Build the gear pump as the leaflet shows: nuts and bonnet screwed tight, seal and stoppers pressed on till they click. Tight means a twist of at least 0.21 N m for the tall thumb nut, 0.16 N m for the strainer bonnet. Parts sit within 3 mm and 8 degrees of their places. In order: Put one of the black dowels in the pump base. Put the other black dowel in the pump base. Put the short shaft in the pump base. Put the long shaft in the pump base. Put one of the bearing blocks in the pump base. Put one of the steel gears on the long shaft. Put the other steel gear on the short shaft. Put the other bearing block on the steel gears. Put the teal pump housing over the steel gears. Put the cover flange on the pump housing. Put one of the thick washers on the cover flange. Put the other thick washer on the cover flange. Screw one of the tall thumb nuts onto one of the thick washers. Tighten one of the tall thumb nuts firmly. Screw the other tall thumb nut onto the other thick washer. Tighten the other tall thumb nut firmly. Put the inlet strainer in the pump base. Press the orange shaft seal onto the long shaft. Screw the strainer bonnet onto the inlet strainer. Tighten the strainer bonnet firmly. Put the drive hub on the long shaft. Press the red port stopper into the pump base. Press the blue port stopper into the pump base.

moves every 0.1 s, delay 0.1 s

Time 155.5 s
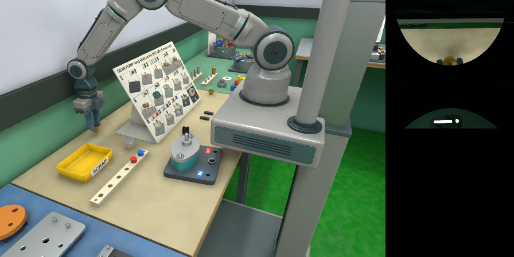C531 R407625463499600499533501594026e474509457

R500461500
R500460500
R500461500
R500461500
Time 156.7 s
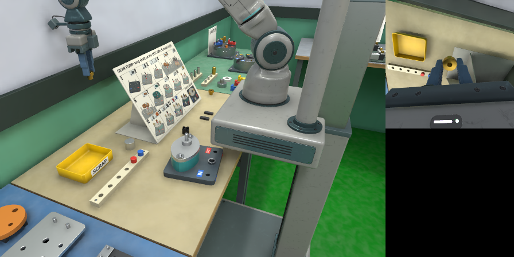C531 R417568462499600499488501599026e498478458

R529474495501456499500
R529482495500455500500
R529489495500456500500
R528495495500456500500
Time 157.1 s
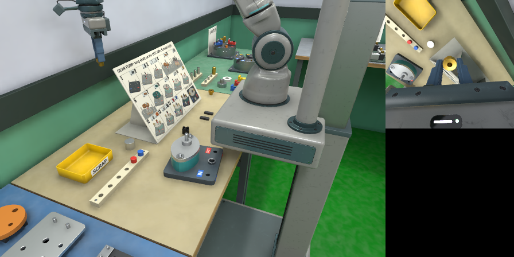C531 R429561459499600500431499572026e510469460

R528502494500456499500
R529508495500457499500
R531515495500459500500
R531520495500462500500
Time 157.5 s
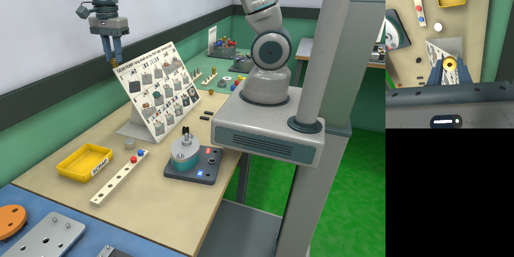C531 R442566457499600500402499519026e519465462

R522520496500474500500
R512517498500486500500
R504510499
R502504500
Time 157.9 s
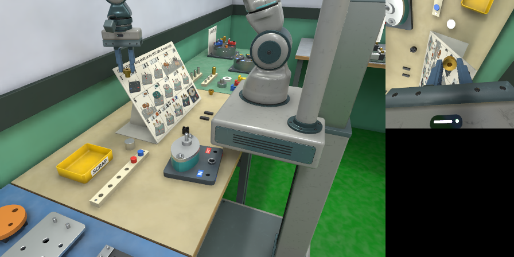C531 R447571456499600500400499500026e520464462

R501500500
hold
B499500500
B493500500
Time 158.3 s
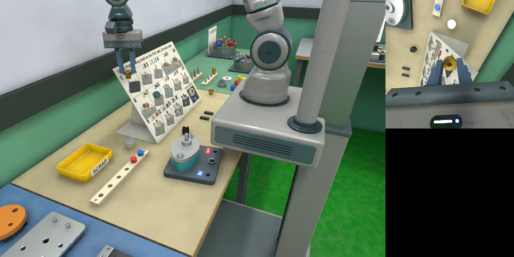C531 R447572456499600500400499501026e520464462

B481500500
B466500500
B454500500
B444500500
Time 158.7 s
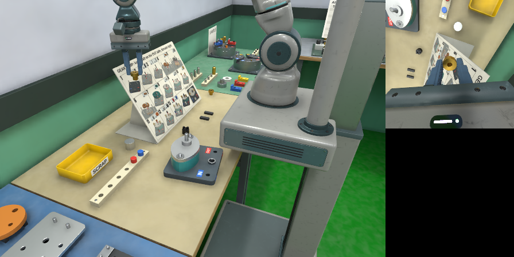C531 R461572450499600500400499501026e532464457

B439500500
B436500500
B438500500
B443500500
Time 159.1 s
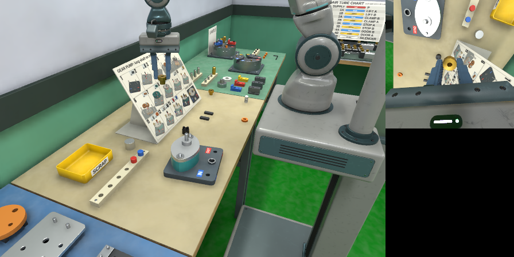C531 R485571439499600500400499501026e556464447

B452500499
B462500499
B475500500
hold
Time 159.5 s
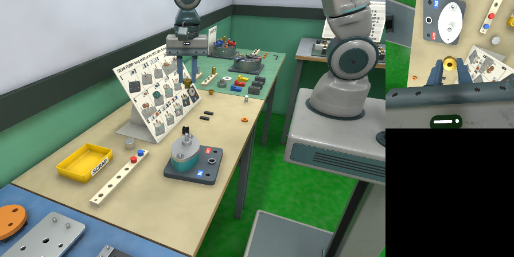C531 R498571434499600500400499501026e571464440

hold
hold
hold
hold
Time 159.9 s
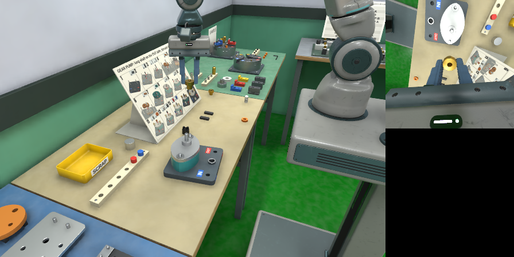C531 R497572434499600500400499501026e571464440

hold
hold
R500507500
R499516500
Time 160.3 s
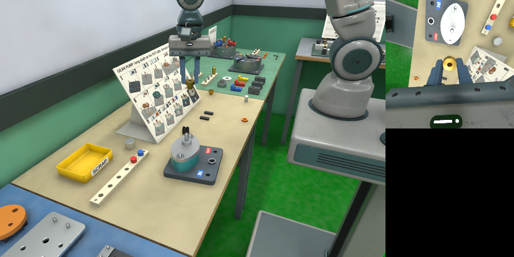C531 R498573434499600500400499501026e571464440

R498530501
R499540501
R500549500
R500553500
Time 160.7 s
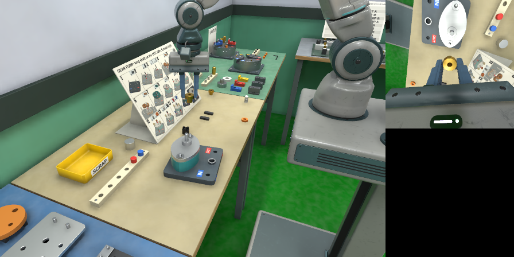C531 R497591434500600500400500501026e561470442

R500550500
R500543500
R500531500
R500519500
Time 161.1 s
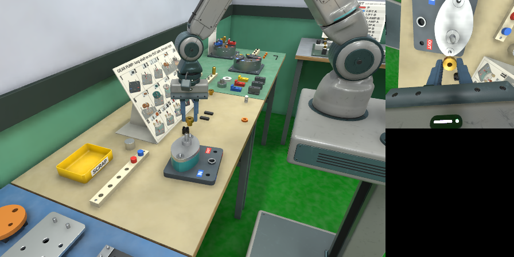C531 R497608434500600500400500501026e550478443

R500508500
R501502500
hold
hold
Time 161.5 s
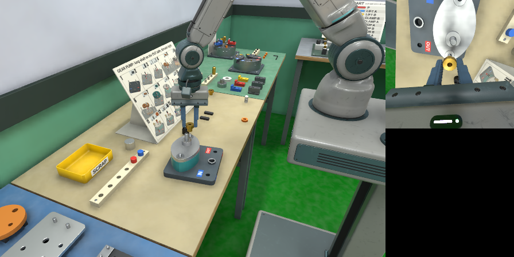C531 R497609434499600500400499501026e548479443

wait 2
R500501500
R500503500
R500505500
R500506500
R500506500
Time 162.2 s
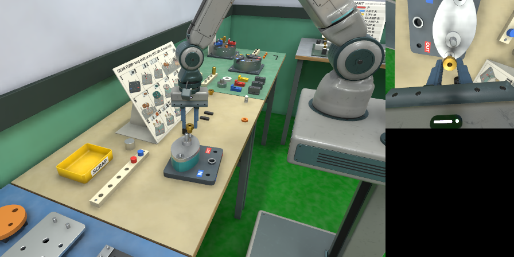C531 R497611434499600500400499501026e547480443

R500505500
R500505500
R501505500
R500504500
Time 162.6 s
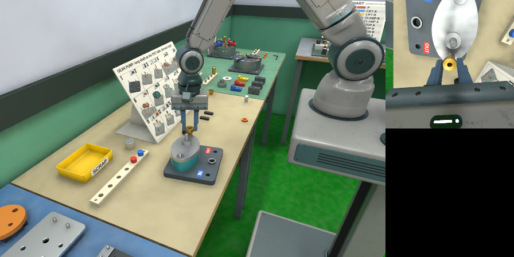C531 R497613434499600500400499501026e546481443

hold
R500502500
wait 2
R500501500500509500500
R500501500500520500500
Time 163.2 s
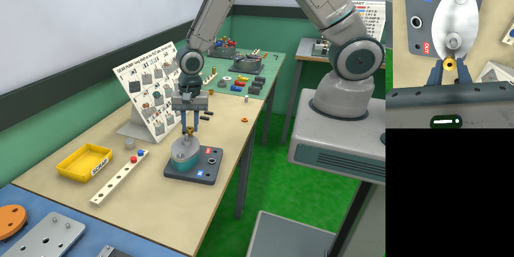C531 R497613434499600500400499502026e546481443

R500501500500536500500
R500501500500548500500
R500501500500555500500
R500501500499557500500
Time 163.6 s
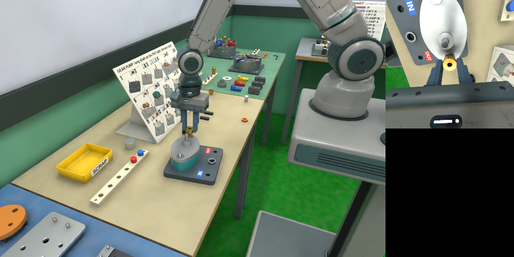C531 R497613434499600500422500563026e545481436

R500501500499558500500
R500501500500557500500
R500501500500557500500
R500501500500557500500e498503476
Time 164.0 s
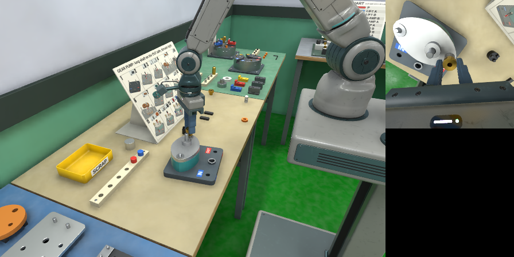C531 R497614434499600500482500598026e545481428

R500501500499557500500
R500501500499557500500
R500501500499557500500
R500501500500557500500
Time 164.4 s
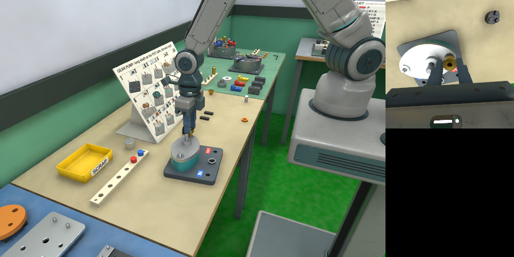C531 R497614434499600500568501573026e545482419

R500501500500557500500
R500501500499557500500
R500501500500557500500e498509475
R500501500500557500500
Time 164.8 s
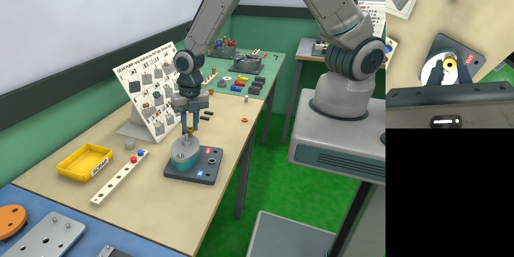C531 R497614434500600499599500510026e544485409

R500501500500557500500
R500501500500557500500
R500501500500556500500
R500501500500556500500
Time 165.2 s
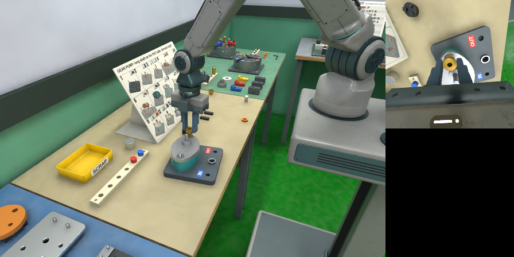C531 R497614434500600500575500434026e544489400

R500501500500556500500
R500501500500557500500e499516476
R500501500500557500500
R500501501500554500500
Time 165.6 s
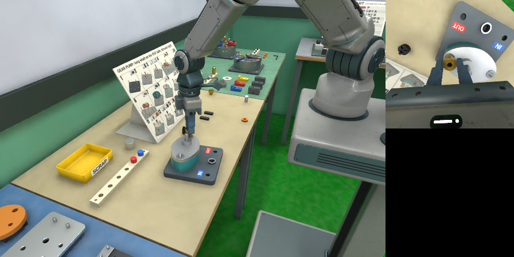C531 R497614434500600500492500400026e544494390

R500501501500542500500
R500502501500527500515
R500502501500506500508
R500501500500485500500
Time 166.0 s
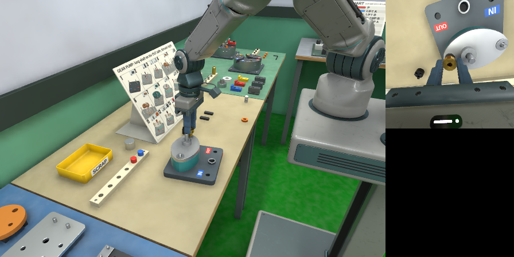C531 R497614434500600500452499412041e543497387

R500499500500465500500
R501499500500450500500e500489514
R500500501500444500500
R500500500500442500500
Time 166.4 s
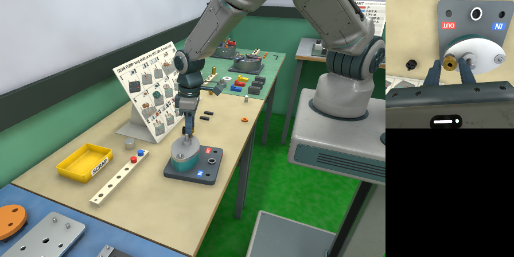C531 R497614434500600500515500401034e543493393

R500500500500442500500
R500500500500442500500
R500500500500443500500
R500499500500443500500
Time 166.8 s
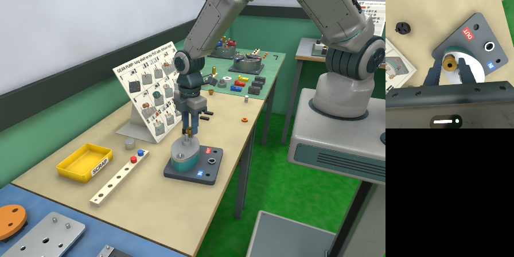C531 R497614434500600500584500446034e543488402

R500499500500443500500
R500500500500442500500
R500500500500442500500
R500500500500443500500
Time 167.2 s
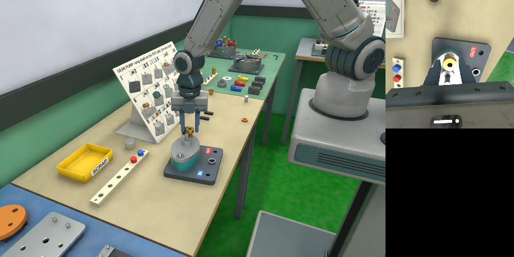C531 R497614434500600500596500526034e544484412

R500500500500443500500
R500500500500443500500e501496520
R500499500500443500500
R501499500500443500500
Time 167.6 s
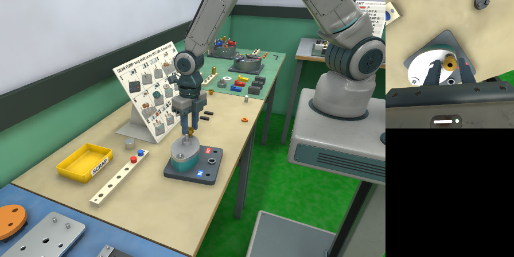C531 R497614434499600500554500584034e544482421

R500500501500443500500
R500500500500442500500
R500500500500442500500
R500500500500443500500
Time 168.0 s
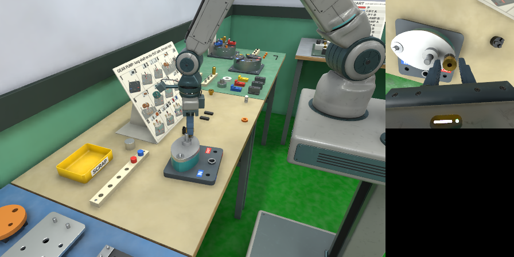C531 R497614434499600500474500596034e545481431

R500500500500443500500
R500500500500443500500
R500500500500443500500e501501517
R500500500500443500500
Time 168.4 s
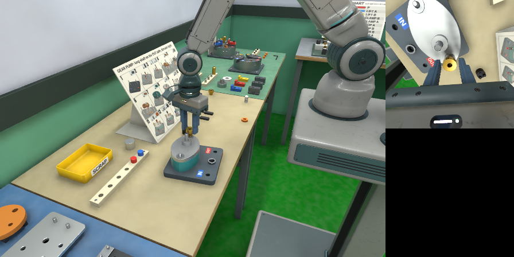C531 R497614434500600499407500536034e545481439

R500500500500443500500
R500500500500445500500
R500500500500457501500
R501500500500472501500
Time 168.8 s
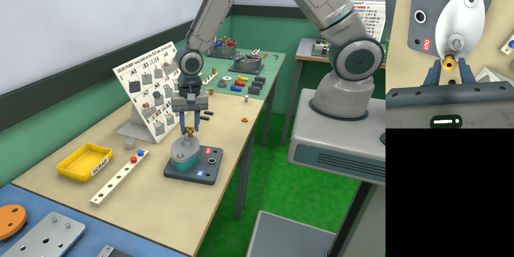C531 R497614434500600499406500467034e546483447

R501500500500486500500
hold
hold
hold
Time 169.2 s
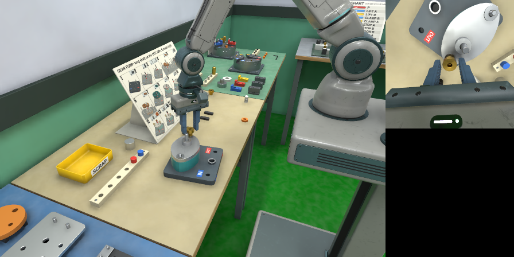C531 R497614434500600499413499450034e546483449

R500499500500509500483
R500500500500520500500
R500500500500537500500
R500500500500550500500
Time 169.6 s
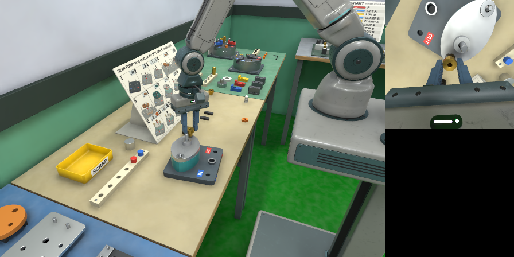C531 R497614434500600499405499468026e546482446

R500500500500557500500
R500500500500558500500
R500500500500558500500
R500500500500558500500
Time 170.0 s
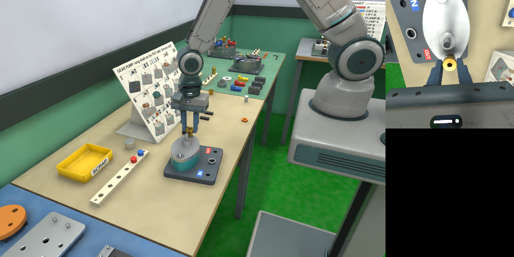C531 R497614434499600500418500557026e545481437

R500500500500558500500
R500500500500559500500
R500500500499559500500
R500500500499558500500
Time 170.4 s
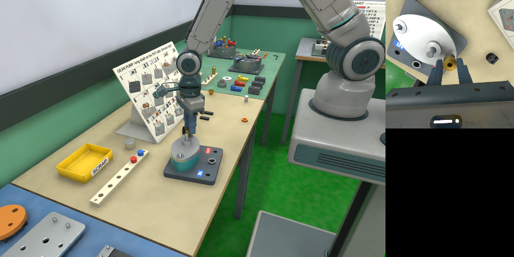C531 R497614434499600500479500598026e545481428

R500500500500558500500e499503476
R500500500500558500500
R500500500499558500500
R500500500499558500500
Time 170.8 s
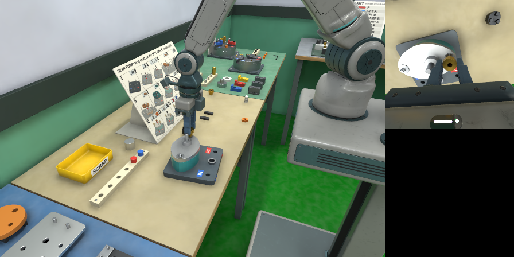C531 R497614434500600500559500581026e544483418

R500500500500558500500
R500500500500558500500
R500500500500558500500e499508474
R500500500500558500500
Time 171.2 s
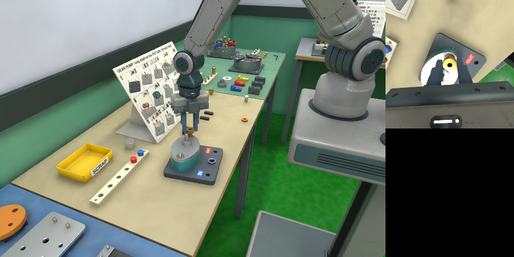C531 R497614434500600499600500509026e544485409

R500500500500558500500
R500500500500558500500
R500500500500558500500
R500500500500559500500
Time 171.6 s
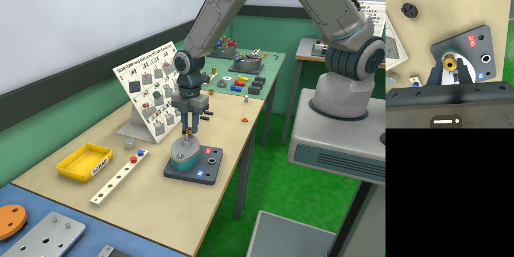C531 R497614434500600499573500432026e543489399

R500500500500559500500
R500500501500556500500
R500500501500543500500e499513481
R500500500500527500514
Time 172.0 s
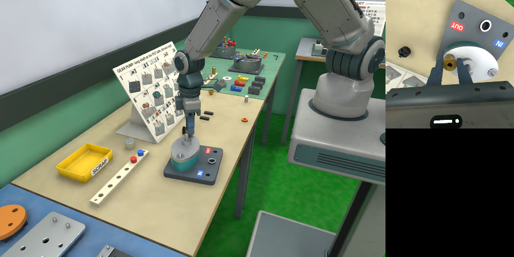C531 R497614434500600500500500400026e543494390

R500500500500505500508
R501501501500486499500
R501501501500465500500
R500500500500450500500
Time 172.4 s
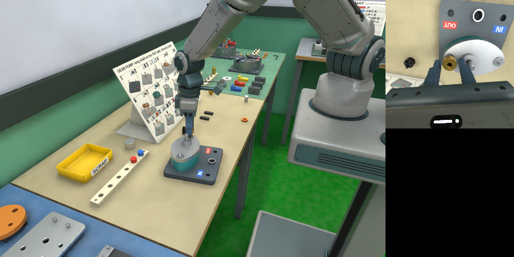C531 R497615434500600500501500400034e543494392

R500499500500443500500
R500499500500443500500
R500500500500443500500
R500500500500442500500
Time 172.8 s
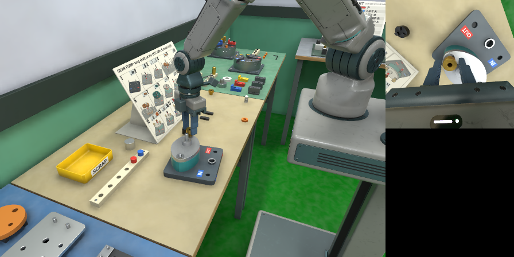C531 R497614434500600500573500432034e543488401

R500500500500442500500
R500500500500443500500
R500499500500443500500e501493520
R500499500500442500500
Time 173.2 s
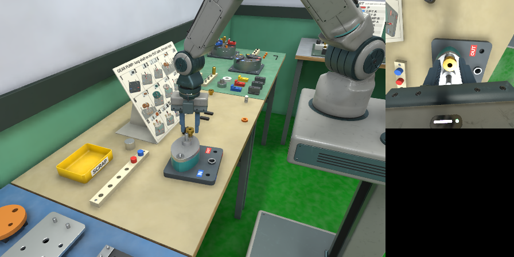C531 R497615434500600500600500509034e544484411

R500500500500442500500
R501500501500443500500
R500500500500443500500
R500499500500443500500
